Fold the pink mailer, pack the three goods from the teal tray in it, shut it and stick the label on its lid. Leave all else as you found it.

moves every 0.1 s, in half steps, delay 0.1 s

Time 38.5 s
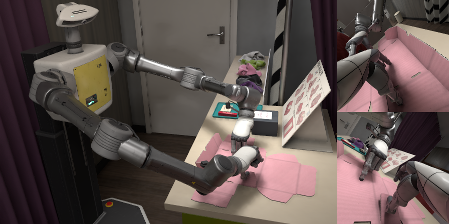C524 R564669495543581539560442555031t514518623i517583623m507547580r489543571e449616465 L558677531501600499541501591071t509508634i517389635m507453580r489456571e519626622

R463480427488506514500t500501499
R451490424488512514500e457446456
R436490424490520516500e437442445
R423498432490516516500e438444448 Li500515503
R416510439488508518500
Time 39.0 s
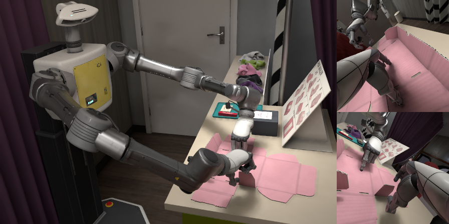C524 R550664476536590526573456552030t514519622i517583623m507547580r489543571e437600452 L558677531501600499541501591071t509508634i516389635m507453580r489456571e519626622

R417516445486504518500
R418522449488502518500
R426540464490502516500
R439554481492500513500
R465540495
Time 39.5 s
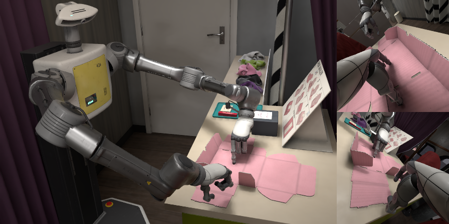C524 R528671463524596515580471553030t514519622i517583623m507547580r489543571e422590443 L558677531501600499541501591071t509509634i516389634m507453580r489456571e519626622

R490514499
R502502502500500502500 Lt503482503
hold
R502502502 Lt503482504
R503514504
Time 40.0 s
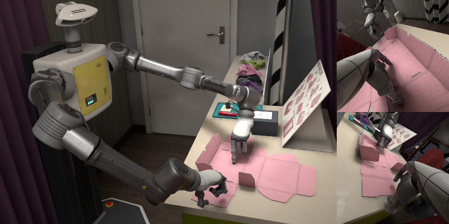C524 R525675462522597514581474553030t514519622i517583623m507547580r489543571e421591442 L558677531501600499541501591071t509509633i516389634m507453580r489456571e519626622

R503526506
R505522507
R505512505
R505504509
R506504513
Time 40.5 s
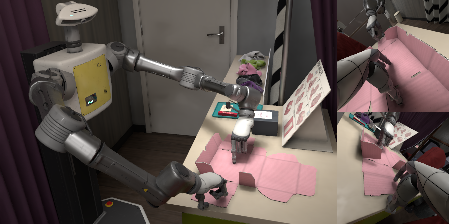C524 R526678463522597514581474553030t514519622i517583623m507547580r489543571e422593442 L558677531501600499541501591070t509508634i516389634m507453580r489456571e519626622

R508504515 Lt503483503
R508504515t500500501
R506504511 Lt503483503i501515503
R503504510
R503502508t500502501
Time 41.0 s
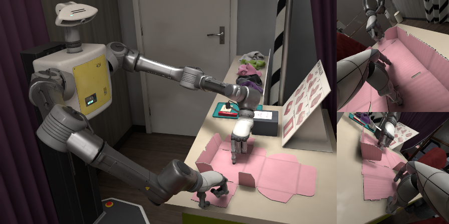C524 R527678465522597514581474553032t514517622i517583623m507547580r489543571e423593443 L558677531501600499541501591071t509509633i516389634m507453580r489456571e519626622

R503500508
R503498506t501503500
R503494506t501504500
R503490506
R503486508t501505499
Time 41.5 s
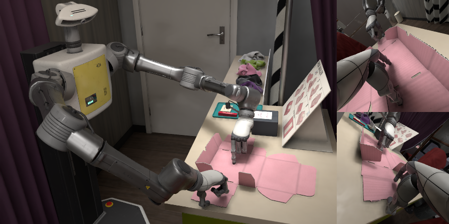C524 R527677465522597514581474553033t514516623i517583623m507547580r489543571e423593443 L558677531501600499541501591071t509509633i516389634m507453580r489456571e519626622

R503480510t501506499
R504476512
R506474515t501507499
R507474519t502508499
R509474523
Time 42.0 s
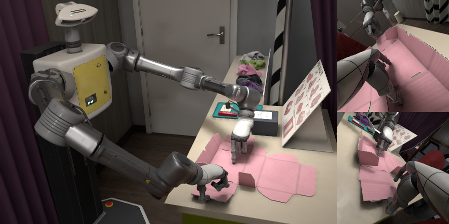C524 R527671466522597514581474553034t514515623i517583623m507547580r489543571e422589443 L558677531501600499541501591071t509509633i517389634m507453580r489456571e519626622

R510476525502498500500t502510498
R511476533507490493500
R512474539512482486500t502510498
R512470539517480481500
R512466539519482479500t501506500
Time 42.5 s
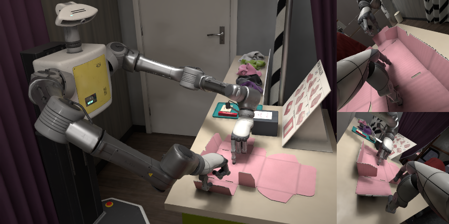C524 R530664473526594521574466559027t515521621i517583623m507547580r489543571e422587443 L558677531501600499541501591071t509509633i516389634m507453580r489456571e519626622

R511464537519484477500
R512464539521486477500t500501501 Lt502482504
R514466540523484478500t500500501 Lt502483504
R514470542523484480500t500499501
R517476546521486481500t500499501 Li500515503
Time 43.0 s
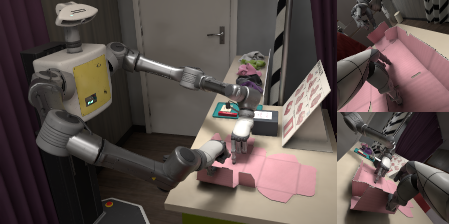C524 R533654483539582541556443560026t515523622i517583623m507547580r489543571e421596442 L558677531501600499541501591070t509508634i517389634m507453580r489456571e519626622

R519480550520488483500t500499500
R522484551518492485500t500498500 Lt502484503
R519490546513494490500
R503498508504498497500t500498500 Lt502484503
R487506468495500505500 Lt502484503
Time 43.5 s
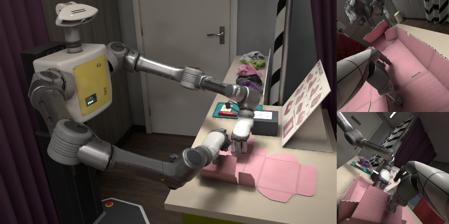C524 R537649495544571556544429556028t515521622i517583623m507547580r489543571e425605445 L558677531501600499541501591071t509508634i516389634m507453580r489456571e519626622

R477512443491502507500t500498501e484474490
R475518443489502510500
R478520445488504512500t500499501
R480522446486504512500t500499500
R479518442487504510500
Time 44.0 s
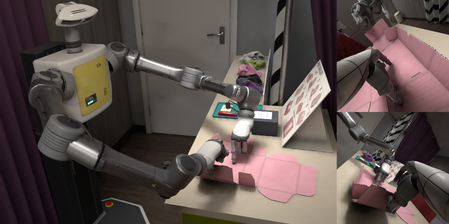C524 R531653480539579548551438560030t514518623i517583623m507547580r489543571e421600442 L558677531501600499541501591071t509509633i516389634m507453580r489456571e519626622

R478510447489504510500
R487484464486502512500
R496458484482498515500t500501499
R502464498488498512500
R502484502
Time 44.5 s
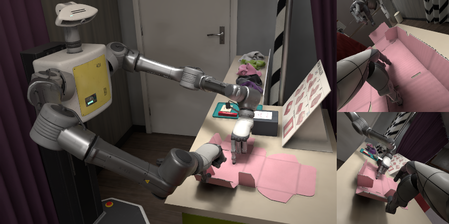C524 R527650470532587537557452567030t514519622i517583623m507547580r489543571e419591441 L558677531501600499541501591071t509509633i516389634m507453580r489456571e519626622

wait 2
R502502502
hold
R503502504
Lt502485503
hold
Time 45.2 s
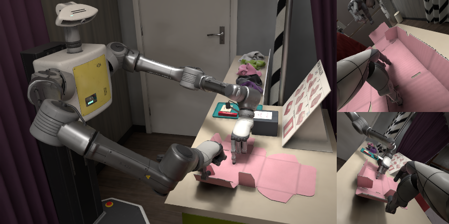C524 R526649470530588536558453567030t515519622i517583623m507547580r489543571e419588442 L558677531501600499541501591071t509508633i516389634m507453580r489456571e519626622

Lt502486503
hold
Lt502487503
L499526506t501492501i500511502
L499512506i500512502
L499500506t502489500i500515501
R501498504 L497486507t502486501i500517501
L478480501t502486501i500514498
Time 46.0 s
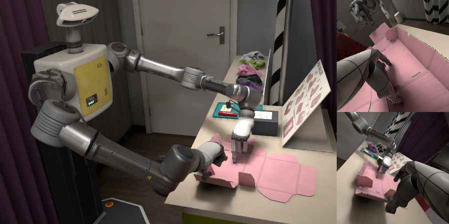C524 R527650470530588536558453567030t515519622i517583623m507547580r489543571e419588441 L558676531500600499541501591061t510503633i516398635m507453580r489456571e520626623

L448484493t502490497i500510494
L426492489500498500500t502490493i500509491e499512520
L421498487502498500500t502490490i500504495
L421500487t501496495i500504495
L423504487500498500500t501497496
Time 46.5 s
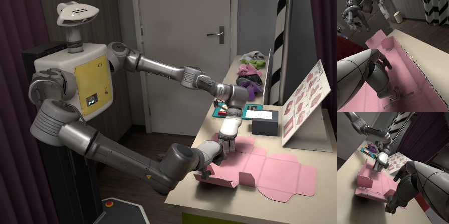C524 R527649470530588536558453567030t515519622i517583623m507547580r489543571e419588441 L544674528500600500540500592034t514484626i516415627m507453580r489456571e520628629

L433502496t500496500i500503500
L447500508t501489499i502510498m500500498r500500497
L456502515500498502500t500500499i500500499m500500501r500501500
L454500517500496502500t499500500i500501498m500500501
L448500516500494502500t500495497i500503498m500500498r500500499
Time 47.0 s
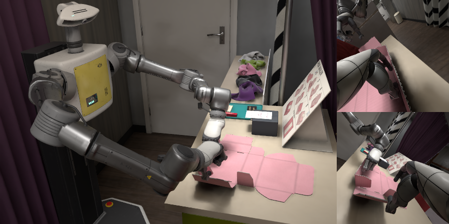C524 R527650470530588536558453567030t515519622i517583623m507547580r489543571e419588441 L529674529500600500538500592025t515479624i517421623m507453580r489457570e518632634

L446500516498492500500t500491497i501507498r500500497
L450500515498492500500t499503499i499495501m500500501r500500501
L458500514
L475500510t499508500i499492501
Lt500503500
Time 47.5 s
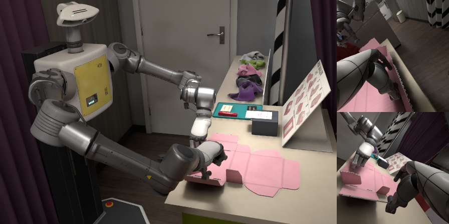C524 R527650470530588536558453567030t515519622i517583623m507547580r489543571e419588441 L516674532500600499533500594028t515480622i516418623m507453580r489457571e516636641

Li500499500
L498498502
R496496503 L498500502i500501500
R494494503 L497502505
hold
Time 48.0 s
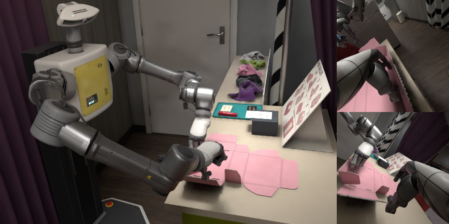C524 R527650470530588536558453567030t515519622i517583623m507547580r489543571e419588441 L516675532500600500533500594030t514481622i516417623m507453580r489457571e516637641

hold
R499498504498498500500
hold
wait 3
R498496502
R496494503
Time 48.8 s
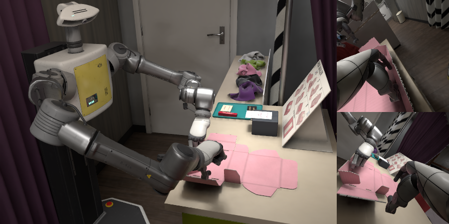C524 R526649470530588536557453568030t515519622i517583623m507547580r489543571e419587441 L516675532500600500533500594030t514481622i516417623m507453580r489457571e516637641

R494494503 L499500504
hold
hold
hold
L504470499
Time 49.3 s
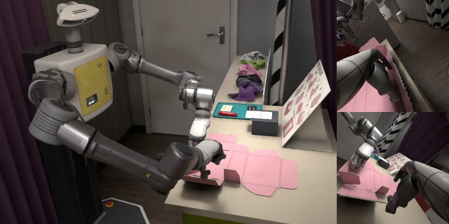C524 R526649470530588536557453568030t515519622i517583623m507547580r489543571e418587441 L516675533500600500533500594030t514481622i516417623m507453580r489457571e516637642

R497498507 L508440501
R492500531491492505500 L508414513
R487502561481482511500 L502408530500496500500
R487502577476478516500 L504420542498480498500
R489502578476478516500 L505446546496462499500
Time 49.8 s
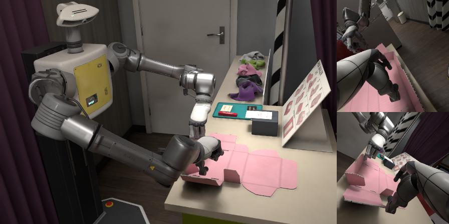C524 R524650478523592531553462575030t515519622i517583623m507547580r489543571e420583442 L518658536501600499531501595030t514481622i516417623m507453580r489457571e519629643

R499502573478480513500 L502476544494450499500
R508504570482480513500 L502494540492444497500
R516506566483482511500 L504504538491442495500
R521506564483484509500 L502504538491442495500
R523508561483486509500 L502504538492442497500
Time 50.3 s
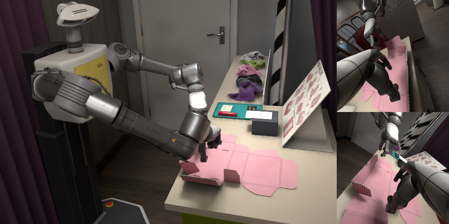C524 R525652495508598516542482589030t515519622i517583623m507547580r489543571e433574451 L519653546505600494484507599030t514481622i516417623m507453580r489457571e516632657

R523514559483486507500 L502504538493442497500
R517532548485488506500 L501506536493442495500
R513550532488492504500 L499506536493442495500
R504564516492496503500e534534525 L499504535493442495500
R499568506496500501500e524540515 L501504534493442495500
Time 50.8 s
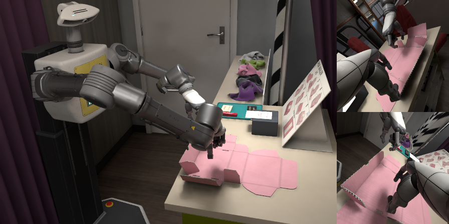C524 R530661507501600504534496594030t515519622i517583623m507547580r489543571e448573463 L520654556511599490437515576030t514481622i516417623m507453580r489457571e509643661

R498570502496500501500 L501510534495440497500
R498568500 L501518532495442497500
R498550500 L503540522497456496500
R498530500 L506562511500472498500
R496520503 L507572505502482498500
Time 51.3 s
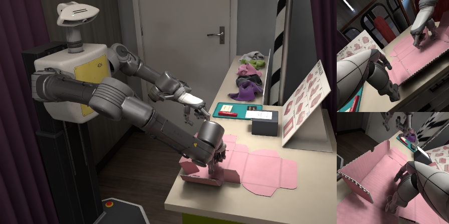C524 R530677507500600502533499594030t515519622i517583623m507547580r489543571e452583466 L522660563518598491410520540030t514482622i516417623m507453580r489457571e503654656

R496520503 L504566501502488498500
R498520500 L502542500502494500500
R498520498t500500501
R498520498 L500502500
R498520498
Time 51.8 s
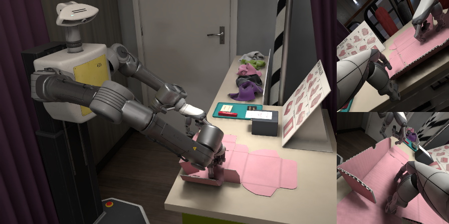C524 R530680507501600502533498594030t515518620i517583622m507547580r489543571e453586466 L523671564519598493408520533030t514482622i516417623m507453580r489457571e498660657

Rt500500503i499500502
hold
Rt500501503
Rt500501503i499501502
Rt500501503 L502500498
Ri499501502 L503500495
Rt500501503i499501502
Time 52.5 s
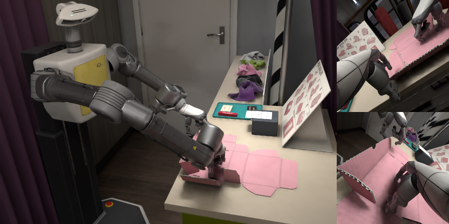C524 R530679507500600501533499594030t515519621i517582623m507547580r489543571e453586466 L523672564519598493408520533030t514482622i516417623m507453580r489457571e498660657

hold
Rt500500503i499501502
Rt500500503i499501502
L512504496
Rt500500503 L531514491
Rt500500503 L544512483500510500500e514480512
R498524498500502500500 L547496479500526500500e526464525
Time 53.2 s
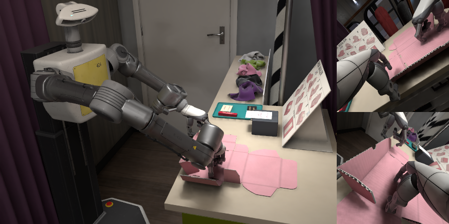C524 R530679507500600501533499594030t515519622i516582624m507547580r489543571e453586466 L526673562519598493408520533030t514482622i516417623m507453580r489457571e498660657

L543484474498540500500e529454530
Ri499502502 L532484469498546500500e527456530
L523488464498550500500t500499500e524456525
L517490463498552500500t500498500e523456519
L511492462498552500500e524454515
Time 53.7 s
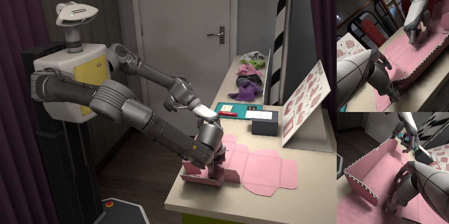C524 R530679507501600501534499594030t514519622i516582624m507547580r489543571e453586466 L535671555516598488424520562031t514483622i516417623m507453580r489457571e505650662

Ri499503501 L503494463498552500500t500497500
L497498464498552500500
L495500464498552500500
L491500465498552500500
L485500466498552502500
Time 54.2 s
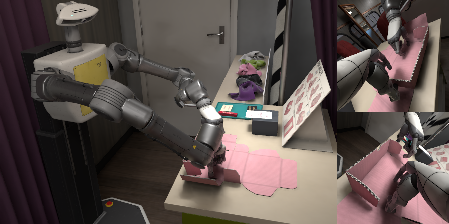C524 R530679507500600501534499594029t515519622i516582624m507547580r489543571e453586466 L535670545509598482460520589030t514481622i516417623m507453580r489457571e511638664

L479502467498550502500
Rt500499503 L477504467498552502500
L471506468498550500500
L463506467498548500500
L454510472500544502500t500499499
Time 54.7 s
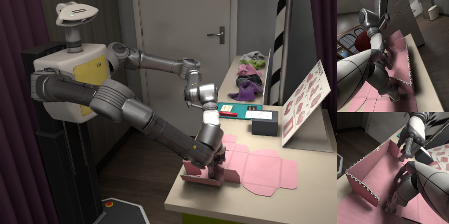C524 R530679507500600500534499594029t515519622i516582624m507547580r489543571e453586466 L530671537500598479503521598029t514481622i516417623m507453580r489457571e518624658

L450514479500536502500
Ri499503501 L477508493500516502500
L524494515500486502500
L558484536500462500500
L558488552500452500500
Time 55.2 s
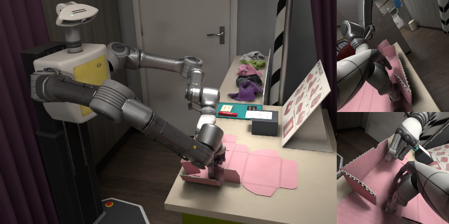C524 R530679507500600501534499594029t515520622i516583623m507547580r489543571e453586466 L523672534495598480522521595029t515480621i516417623m507453580r489457571e520621654

Rt499498502 L553494557500452500500t500501501
L553504555498458500500
L567508543496468499500
L587510528494478499500
L599508514494488499500
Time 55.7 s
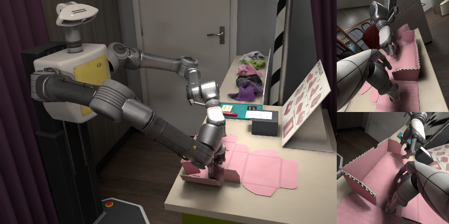C524 R530679507500600500534499594030t515519622i516582623m507547580r489543571e453586466 L539671547503598478485522596030t514481622i516417623m507453580r489457571e515625668

L600508506496494499500
L595510502498496498500
Rt499498503 L591510499
L568508496
L534504497
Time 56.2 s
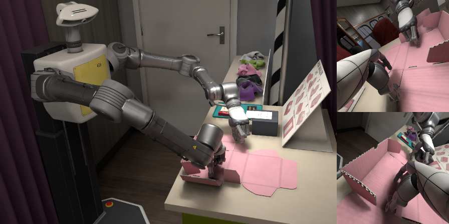C524 R530679507500600501534499594030t515519622i516582623m507547580r489543571e453586466 L564674549504597475479525594030t514481622i516417623m507453580r489457571e518621662

L508500499
Ri498504502
hold
L500508498e501498496
L499522496
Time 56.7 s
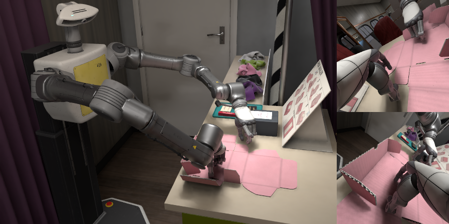C524 R530679507500600501534499594030t514519622i516582623m507547580r489543571e453586466 L569674549505597475479525594030t514481622i516417623m507453580r489457571e519621660

L499526496
L499518494
L499506492
L496506488
Rt499497503 L494506487
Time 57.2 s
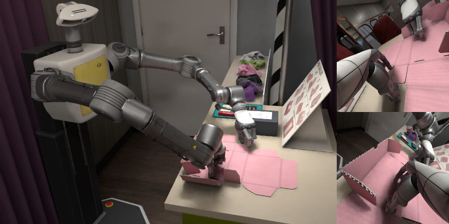C524 R530679507501600501534499594030t514519622i516582623m507547580r489543571e453586466 L569678548505597475479525594029t515481622i516417623m507453580r489457571e519622659

L494504485
L494504487
hold
Ri498505501 L495504493
L495502493
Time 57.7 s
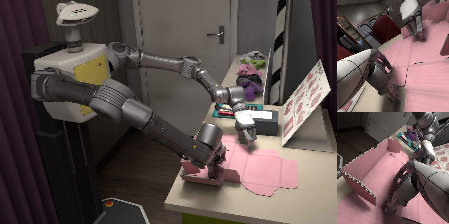C524 R530679507500600501534499594030t514518622i516582623m507547580r489543571e453586466 L568678546505597476479525595032t514484622i516417623m507453580r489457571e519622657

L495498495t501496501
L495496495
L495492495t501494500
Ri498505502 L497488494
L497482492t501493499
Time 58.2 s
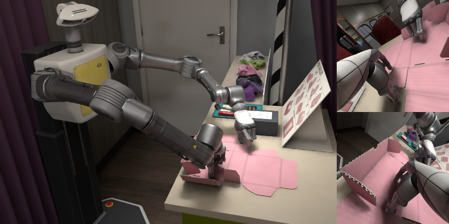C524 R530679507500600500534500594030t514519622i516582623m507547580r489543571e453586466 L568676546505597476480525595033t514485623i516417623m507453580r489457571e519622657

L494478489t501492498
Ri498506502 L494474487
L493472483t502491498
L491474479t502490499
Rt499498503 L491476477t502490499
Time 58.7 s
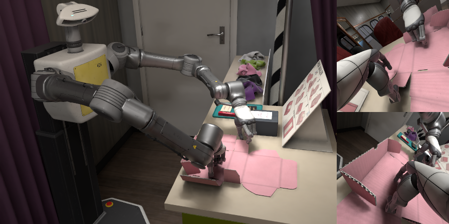C524 R530679507500600500534499594030t514519622i516582623m507547580r489543571e453586466 L568670544505597476479525595033t514484622i516417623m507453580r489457571e520619657

L490480475t502490499
L490484473t502490499
L487486469498500500500
L486488462496504499500t501492500
L484494458492508499500
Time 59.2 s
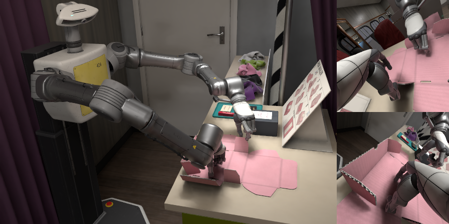C524 R530679507501600500534499594030t515519622i516582623m507547580r489543571e453586466 L565664539505597475480525595026t515477620i516417623m507453580r489457571e521617654

L482500458486510498500t500498502
L482508460479510497500t500502502
L483516464473512496500t499505503
Rt499496502 L481524464467512497500t499507502
L480526462463512497500t499507502
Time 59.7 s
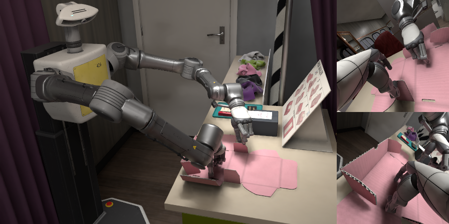C524 R530679507500600501534499594029t515520622i516583624m507547580r489543571e453586466 L561664528505591459490541591024t515476622i516417623m507453580r489457571e521622650

L483530464467510499500t499505501
L485538468471508498500t499504500
L492520489486502500500e486534490
Rt499496503 L507482523504496501500e511466521
L522458555516494500500
